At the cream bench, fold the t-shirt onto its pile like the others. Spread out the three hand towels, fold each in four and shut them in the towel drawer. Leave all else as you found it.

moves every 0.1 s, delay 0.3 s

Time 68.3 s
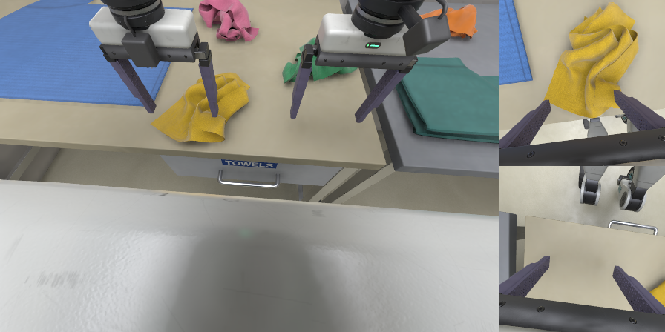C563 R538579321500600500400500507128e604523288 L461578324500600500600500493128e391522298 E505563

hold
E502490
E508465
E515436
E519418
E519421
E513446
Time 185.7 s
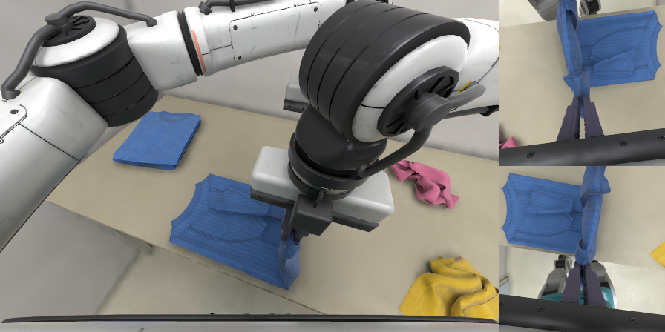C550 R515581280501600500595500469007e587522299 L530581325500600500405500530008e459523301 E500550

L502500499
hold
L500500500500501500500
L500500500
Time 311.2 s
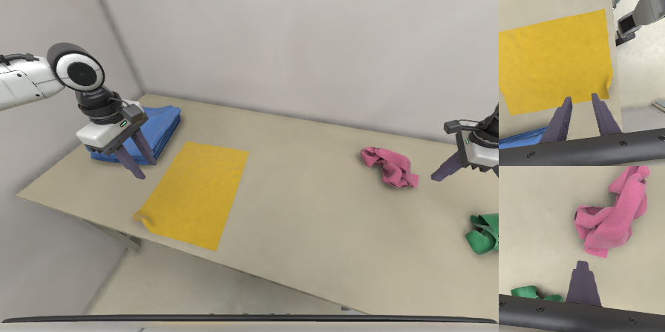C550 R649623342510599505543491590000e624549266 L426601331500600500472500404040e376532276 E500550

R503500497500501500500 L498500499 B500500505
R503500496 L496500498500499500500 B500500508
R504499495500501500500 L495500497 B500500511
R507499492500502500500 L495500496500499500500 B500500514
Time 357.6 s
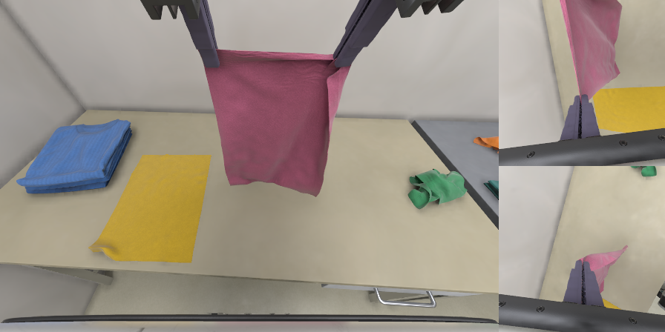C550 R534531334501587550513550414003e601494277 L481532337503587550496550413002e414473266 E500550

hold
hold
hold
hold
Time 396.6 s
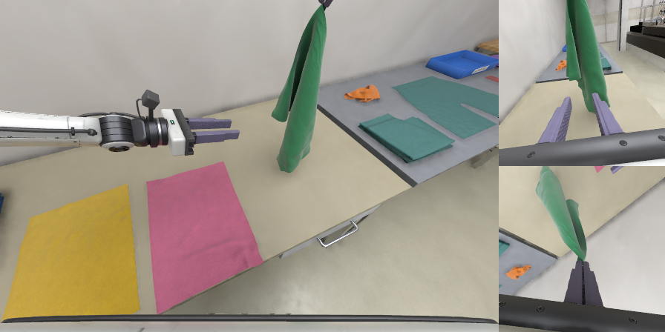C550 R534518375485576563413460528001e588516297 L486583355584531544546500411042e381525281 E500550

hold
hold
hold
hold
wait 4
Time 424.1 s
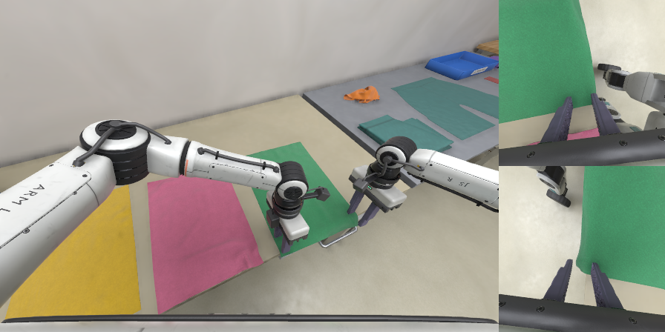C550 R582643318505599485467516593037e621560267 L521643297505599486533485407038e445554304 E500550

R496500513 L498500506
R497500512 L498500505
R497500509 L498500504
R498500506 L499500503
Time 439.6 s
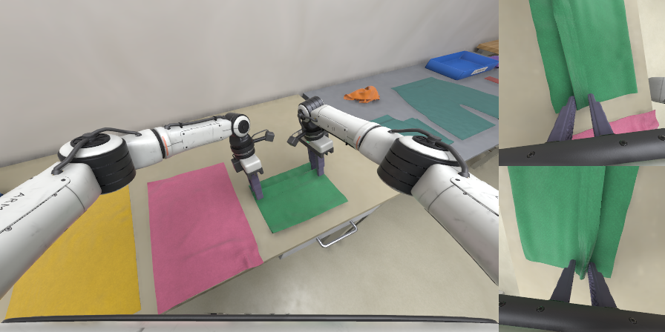C550 R563642363531594488464523591026e565560302 L504642337525594477535469412025e435559302 E500550

R494495515506499503500 L494495515506499503500e499490503
R493492516507499503500 L493492517507500503500e498488503
R495487512506499502500 L495487512506500502500e495488503
R498481506504499502500 L498482505504499502500
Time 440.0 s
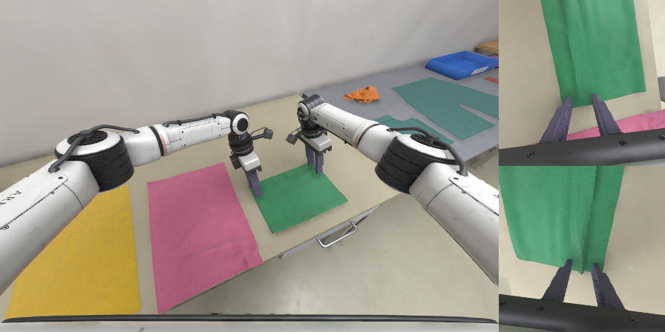C550 R560640370527596497463514592040e565559302 L501640344521597485537478410039e434557303 E500550

R499472502504500502500 L499473502504499502500
R500469501503500502500 L499468501503500501500
R500479500 L500479500
R499494500500500500500 L500494500500500500500
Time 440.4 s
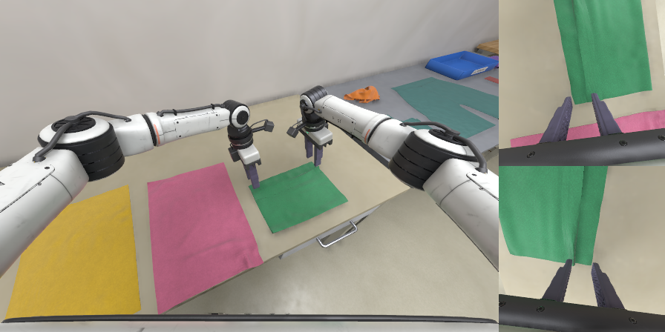C550 R559632372525597503462507592040e573556302 L500632346519598492538485409039e431551304 E500550

hold
hold
hold
hold
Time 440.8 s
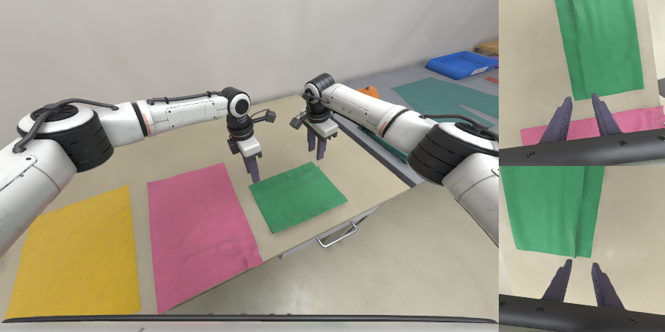C550 R559627372524597505462505592040e576553302 L500627346519598493538486409039e430548305 E500550

R502508490503499506490 L506508490504500504490
R504516480506499511480 L511515481508500509480
R506518478507499514500 L513516480509500510500
R503516482507499514471 L510515484509499510478e518494501
R500515486507499514500 L506516488509499510500
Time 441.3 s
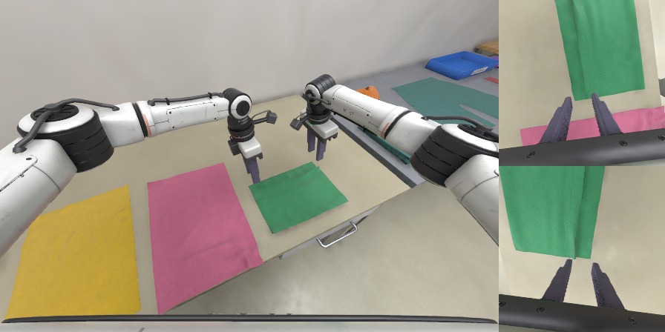C550 R560630368517598509460498592039e587557297 L503630342512599498538494408032e432548305 E500550

R500515490506499513500 L505515491509500509500
R502514495504500509500 L503514495506500507500
R500513499503500506500 L500513499504500504500
R499512502 L499513502
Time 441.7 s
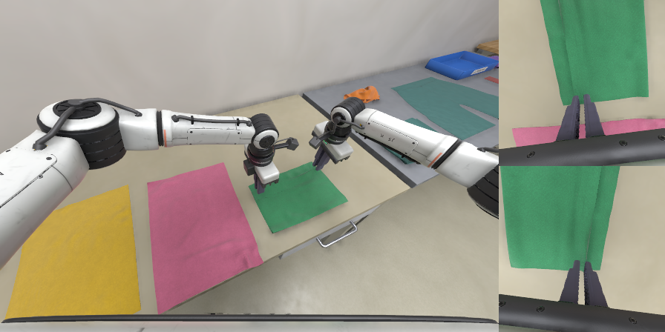C550 R560636362498598519461482590009e604562285 L506636337499599511539511409009e440546305 E500550

R499511502500500501503 L499512502500500500503
R499507502500500500503 L499507502500500500503
R499503500500500500503 L499502501500500500503
R500501500500500500497 L500500500500500500496
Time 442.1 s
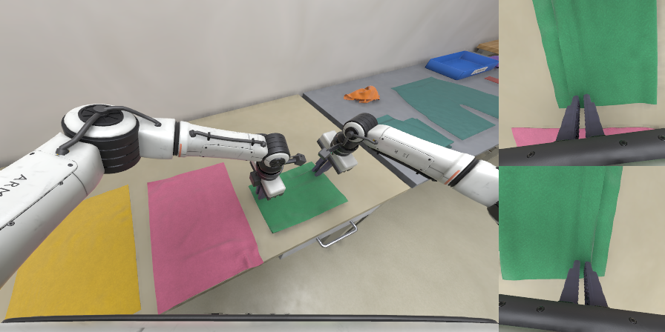C550 R561642362491597523463476589009e605565283 L506642336493598516538517409009e443549305 E500550

hold
hold
hold
hold
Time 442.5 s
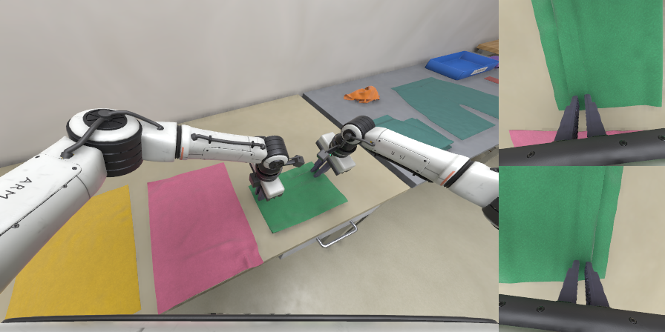C550 R560643362490597523463475589012e605565283 L506643337493598516538518409010e444550304 E500550

R500500500500500500503
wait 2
R498501506 L497500506
R495501511 L495500513
R494501513 L494500515500500500497
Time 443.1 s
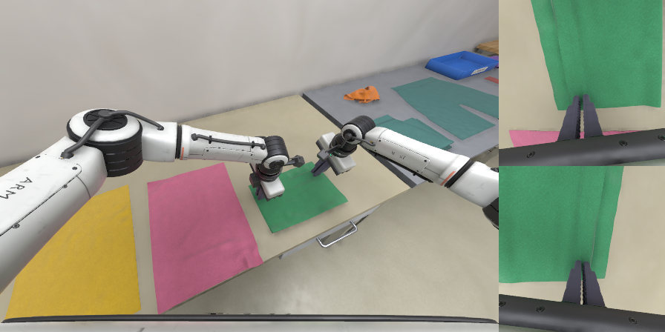C550 R560643362490597523463475589005e605565283 L506643337493598516538517409007e444550304 E500550

R495500513 L494500514
R495500512 L495500513
R495500512 L495500513
R495500512 L495500512500500500508
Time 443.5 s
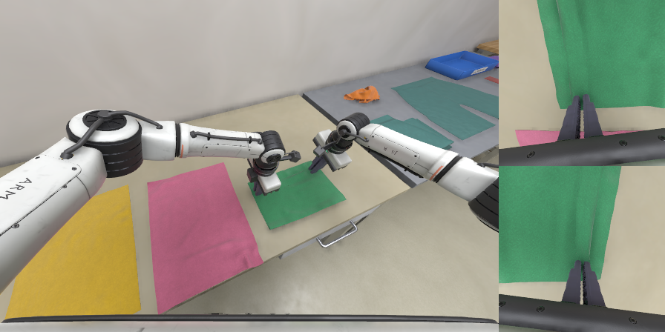C550 R558643368490597522463476589005e600565287 L503643343493598516538518409001e443550304 E500550

R496500511 L495501512
R495500511 L495500512
R495500511 L495500511
R496500511 L496500511
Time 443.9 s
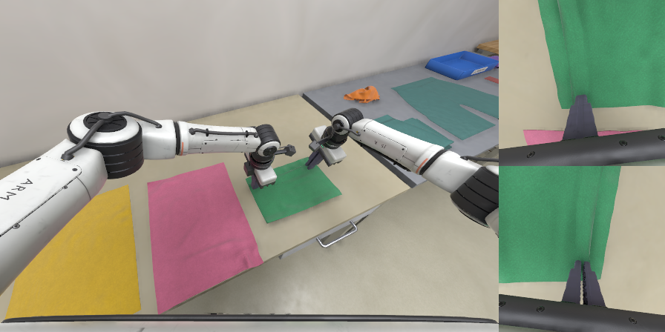C550 R556643372490597522463476589005e595565290 L501643348493599516538517409000e443551304 E500550

R496499510 L496499511
R496494510 L496494510e501494501
R496488509500500500507 L497488508500500500507
R498482503 L498481504
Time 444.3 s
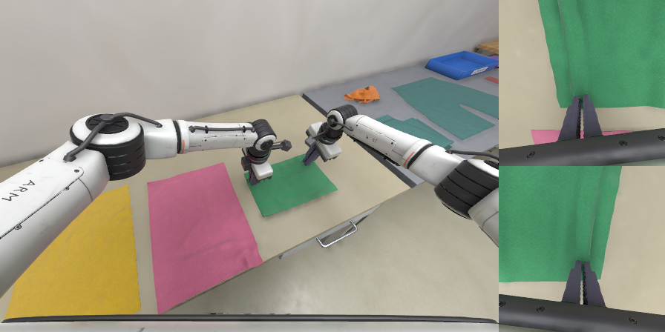C550 R554643377490597522463476589005e589564294 L499643353493598516538517409006e444552304 E500550

R499478494500500499515 L499478498500500500507
R501472486 L502472491
R502470480 L503470487
R501481486 L502480492
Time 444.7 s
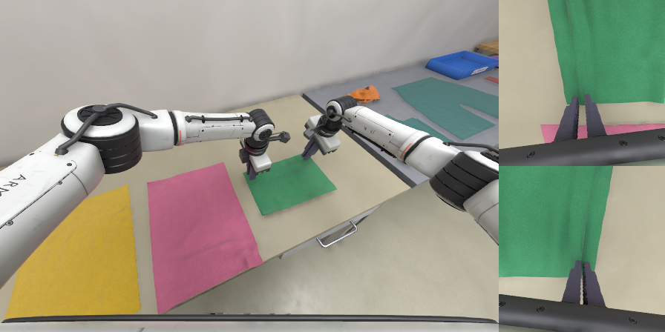C550 R553634377491597523462476589020e590561295 L498634354494598516538517409020e442547305 E500550

R500494496 L500494498
hold
hold
R503512500496500499497 L502512497498500499497
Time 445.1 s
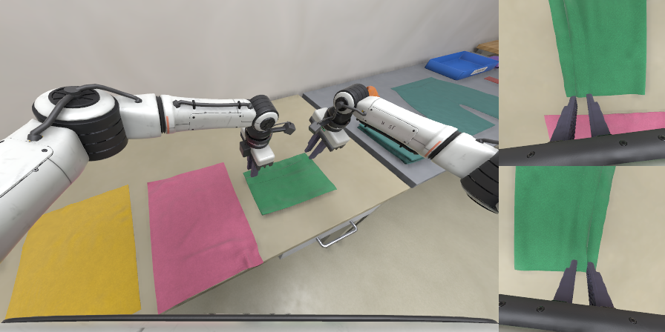C550 R553627373491597523462476589020e596558292 L499627351493598516538518409020e439542306 E500550

R506524500492500497493 L503524496495500498493
R506527501491500496500 L502527497494500498500e508515498
R505523501491500496492 L502523498495500498500
R503519500493500497500 L502519498496500498500
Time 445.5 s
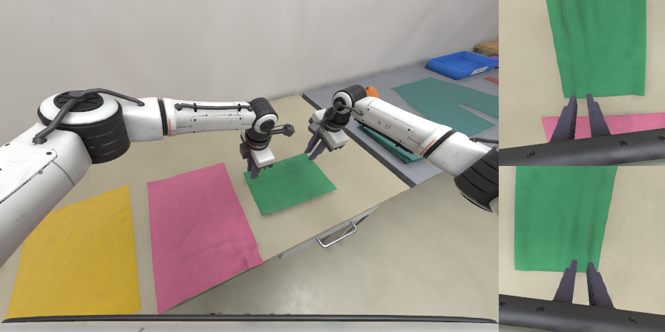C550 R555632373493598516462482591020e592559294 L500632350495599512538514409013e440546305 E500550

R501516500496500498500 L501516498497500498500
R501513500498500499500 L500513499
R500510500 L501510500
R500506500 L500506500
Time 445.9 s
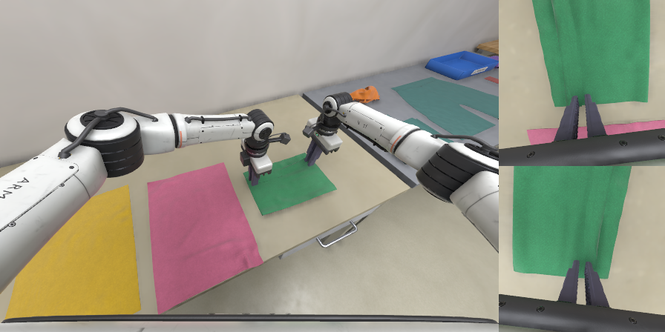C550 R556641373497600506461494592012e581561299 L500641349498600506539506408013e443551304 E500550

hold
L500501500500500500497
hold
hold
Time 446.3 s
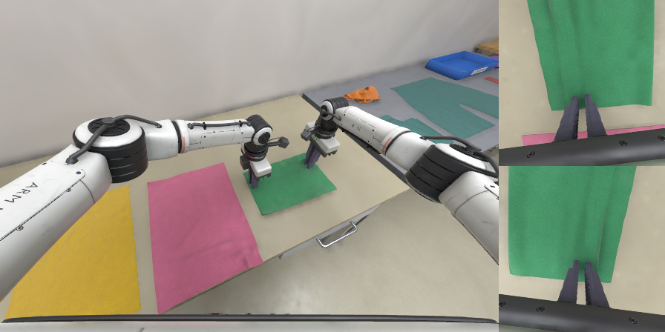C550 R556644373498600505461494592012e579562299 L500644349498600506539506408013e444553304 E500550

L500501500500500500496
hold
L500501501500500500504
hold
hold
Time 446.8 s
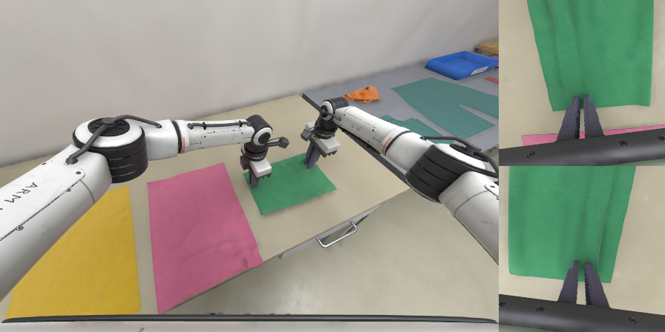C550 R556644373498600505461494592012e579562299 L500644349498600506539506408008e444553304 E500550

R500501499500500500508 L500501499500500500512
R501501498499500500516 L500501498499500500517
R501502497 L501501498
R501502497499500500512 L501502498499500500508
R502502497499500499500 L501502497
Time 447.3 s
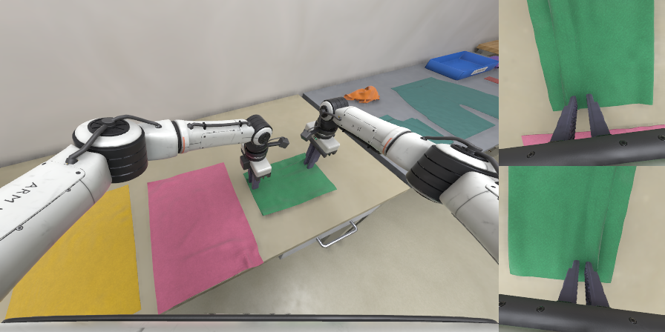C550 R556644373498600505461495592028e579562299 L501644349498600505539505408028e444553304 E500550

R502502497499500499509 L501502497499500499509
R502502497499500500500 L501502497498500499500
R502502497499500500508 L501502498499500500508
L501501498499500500500
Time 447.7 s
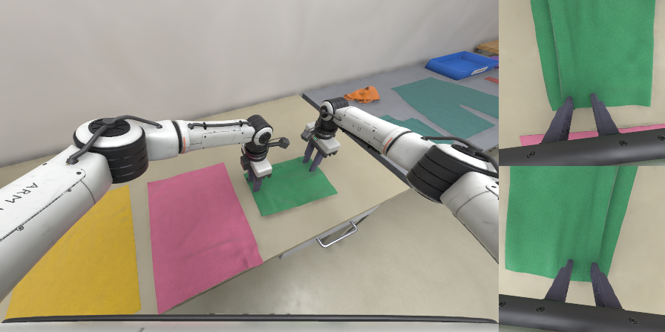C550 R557644371499600504461496592044e579562299 L501644348499600504539504408044e444553304 E500550

R501501498499500500509 L502501497499500500509
R501501498
R501501498500500500508 L502501497500500500508
R501501497 L501501497
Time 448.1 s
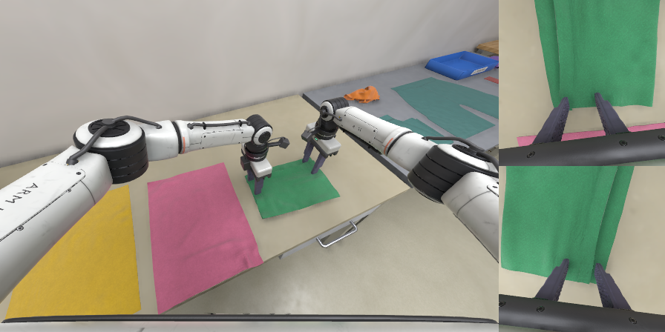C550 R557644370499600502461498592061e580562299 L501644347499600502539503408060e444553304 E500550

R502501498500500500508 L501501498500500500509
R501501498 L501501498
R501502498500500500508 L501501498500500500508
R501501498 L501501498
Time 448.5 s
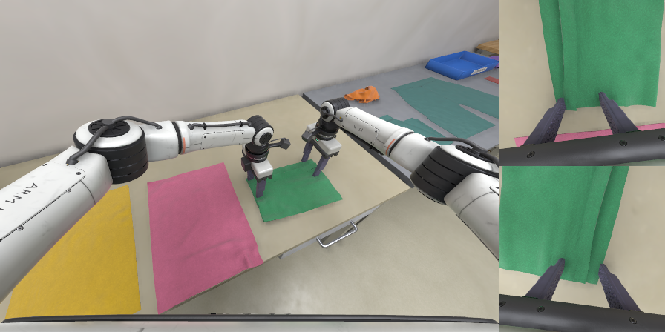C550 R558644370499600502461498592077e581562298 L502644346499600502539502408077e444553304 E500550

R501501498 L501501498
hold
L500501500500500500500
hold
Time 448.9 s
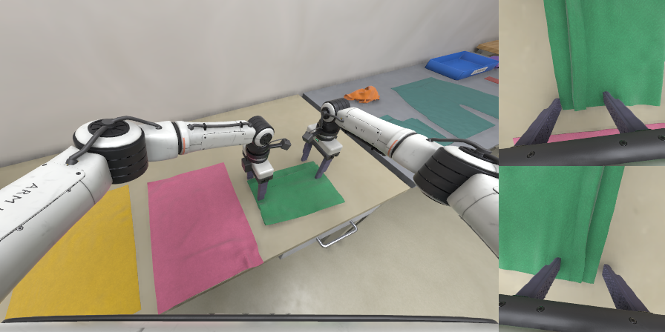C550 R558644369500600502461498592084e582562298 L502644345499600502539502408085e444553304 E500550

hold
R501488499499500500500 L501487499499500499500
R502475497498500500487 L501475497498500499486
R505473492 L503474491e494481504
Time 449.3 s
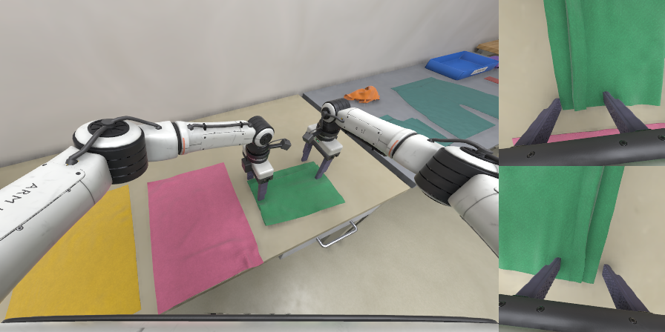C550 R558643368500600501461499592085e582562298 L502643345499600501539501408085e444553304 E500550

R508481484500500500473 L506481483500500500472e494485503
R514487476 L510486476e495489502
R517490469499500500462 L512490471500500500483e497493501
R517494468e533502477 L512494469e499496500
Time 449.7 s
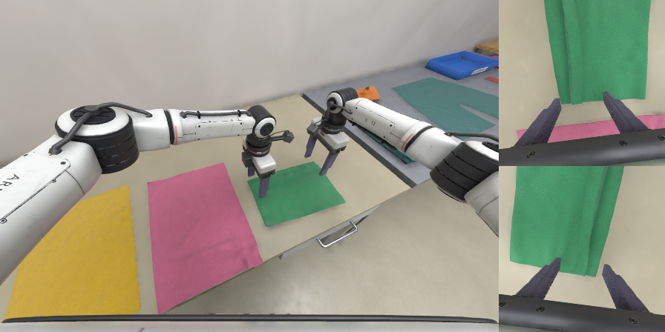C550 R561633363500600501461499592077e590558296 L504633339500600500539500408057e440547305 E500550

R516497469499500500494 L512497470499500500493
R516501471 L511501471
R515503472499500500493 L511503472500500500494
R514505471 L511506472
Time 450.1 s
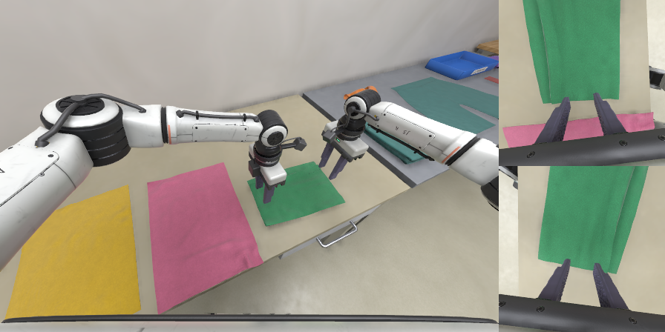C550 R568631351500600500461500592041e605558286 L509631328500600500539500408040e440545305 E500550

R513507473 L511507474
R508505484 L507505484
R503502495
hold
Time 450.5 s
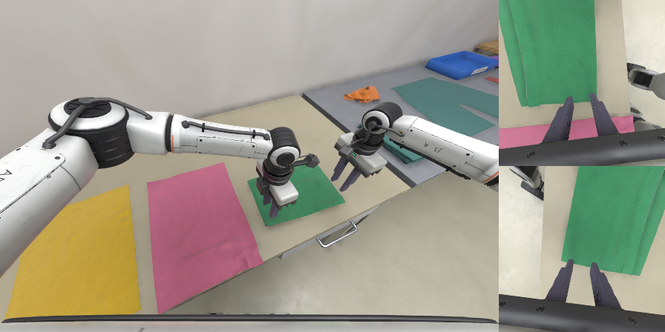C550 R574633338500600500461500592034e615558276 L514633315500600501539501408034e442546305 E500550

hold
R499509498500503500500 L496509503499503500500
R498517497500506500500 L493517505500506500500e497506499
R498520497500506500500 L494519505500506500500e499506499
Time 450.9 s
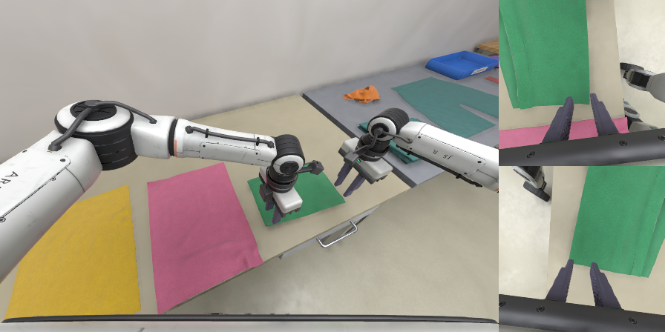C550 R575633337500600500461500592034e616558275 L515633314500600500539500408034e442547305 E500550

R498517499500505500500 L497517503500504500500
R499514499 L499515500500503500500
R500511500 L500511500
R500507500 L500506500
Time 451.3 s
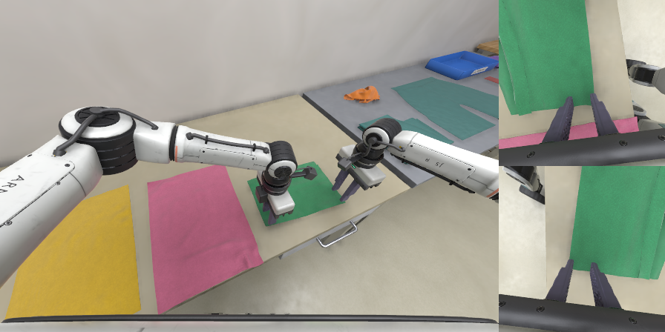C550 R574642336500600499469501595034e615561275 L512642316500600500531500405034e442550305 E500550

hold
hold
R500501501500500500490 L500501501500500500490
R500501502 L499501502500500500490
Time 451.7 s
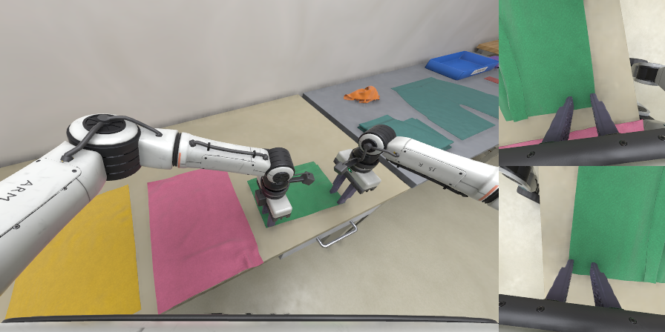C550 R574644336500600500469500595034e614562275 L512644316500600500530500405034e442552304 E500550

L499501503500499500490
R499501502 L499501503
R499501503 L499501503500500500490
R499501503500500500490 L499501503500500500490
R499501502500500500490 L499501503500500500491
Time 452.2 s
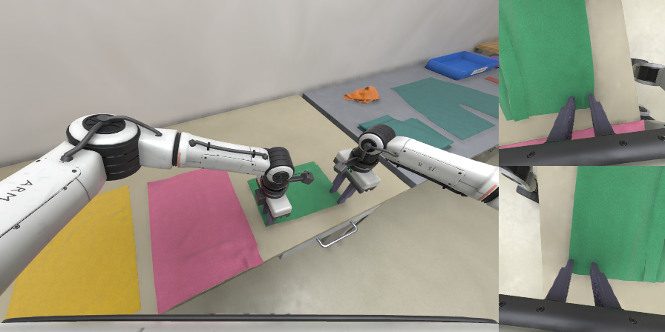C550 R574644337500600500470500595024e614562275 L512644317500600500531500405018e442552304 E500550

R500501502500500500493
R500501502 L499501502500500500497
R500501502500500500495 L498501503
R500501503 L498501503
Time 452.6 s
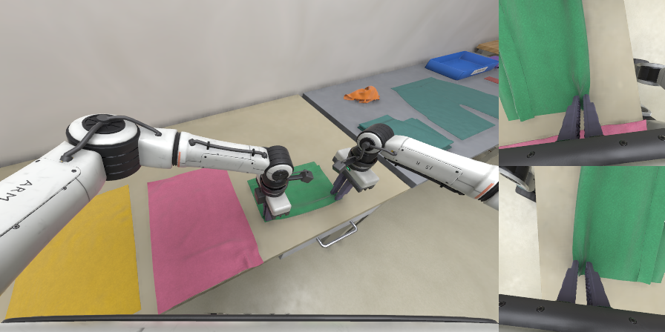C550 R573644338500600500470500595006e613563276 L512644318500600500530500405007e442552304 E500550

R500501503 L499501503
hold
hold
hold
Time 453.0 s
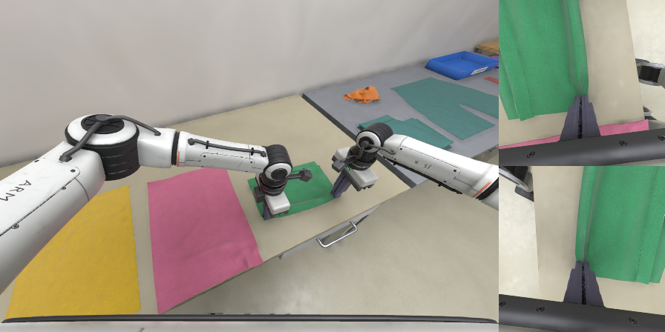C550 R573644339500600500470500595002e613563276 L511644319500600500531500405003e442552304 E500550

R500492503500499500500 L499492501
R499483505501499500500 L499483503501499501500
R497479507501499500500 L499479504
R497479507501498501500 L498479504501499500500
R497479507501498501500 L497479505501498500500
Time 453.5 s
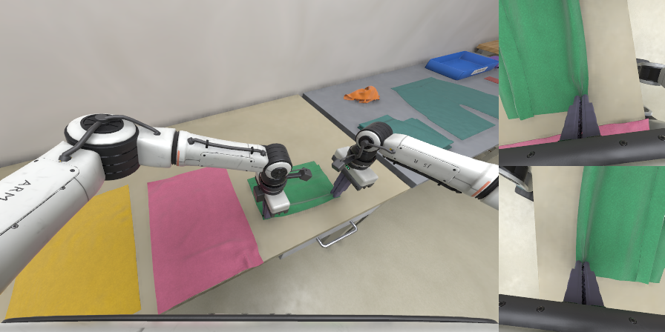C550 R573640340500600501469499595002e613561277 L511640319500600501531501405003e441550304 E500550

R497478508501499500500 L498478506501498501500e499484502
R496478509501499500500 L498478507501499501500
R495478510501499501500 L497478507501499501500
R495478511502499501500 L496478508501499501500
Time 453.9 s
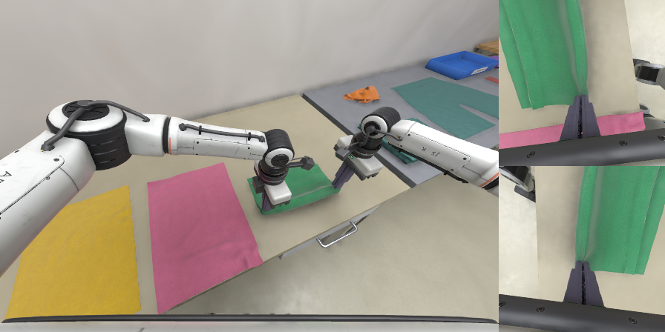C550 R571631343499600502467497594002e613558278 L510631322499600503533503406003e439544305 E500550

R495478512502499500500 L496478509502499501500
R495478513502499500500 L496479510502499501500
R495478514502499501500 L496478511502499500500
R494478515502499501500 L495478513502499501500
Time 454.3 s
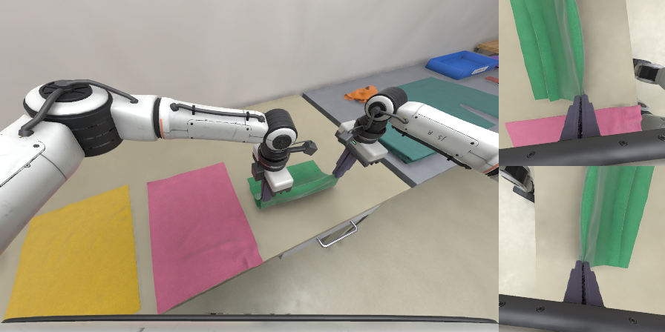C550 R570622347498600505466495594002e611555281 L509622325498600505534505406003e438538306 E500550

R493478516502498501500 L494477513502499501500
R493478517502498501500 L494477514502499501500e497485499
R493477518503499501500 L493478515502499501500e498484499
R493477519 L493478516502499501500
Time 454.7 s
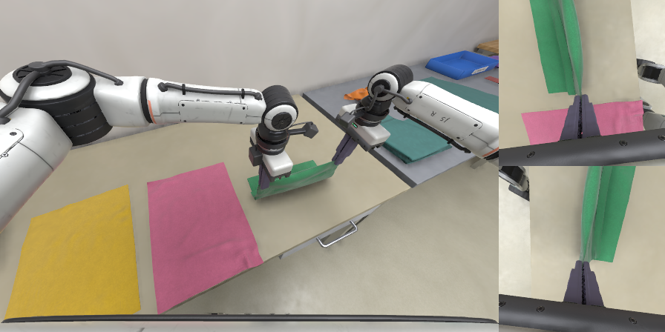C550 R567611354497600508463492593002e608551286 L506610331497600508536509407003e437533306 E500550

R493477520502499500500 L493477517502499501500
R492477521503499500500 L493477518502499501500
R492478520503499501500 L493478517502499501500
R495487512 L496487510
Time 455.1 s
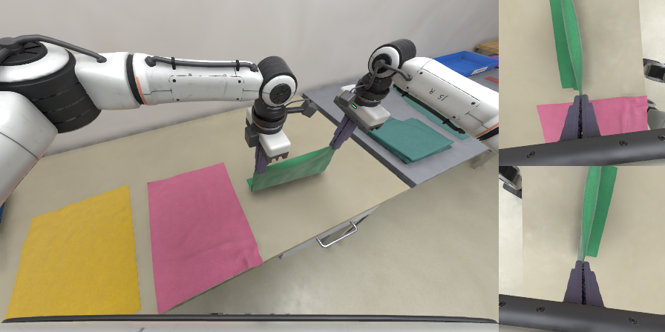C550 R563601363495599510462489592002e602547291 L503601338495599511537512408003e436527305 E500550

R499496504 L499496503
L500500500
hold
hold
